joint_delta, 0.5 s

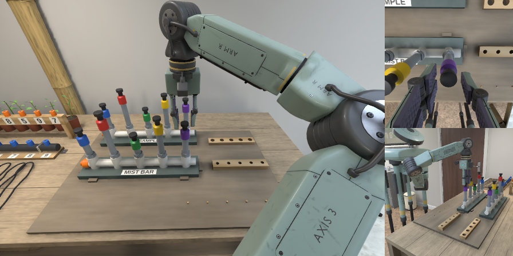R joints 56 120 -65 98 -55 107 -127, 644 24 225, 0 0 -100, 3 -100 0, 36. Torso joints 596. Base. Head 0 35. Camera 244 0 482, 81 0 -58, 0 -100 0

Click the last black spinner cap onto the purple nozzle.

R473500479381459546409500 B500500500 E501499
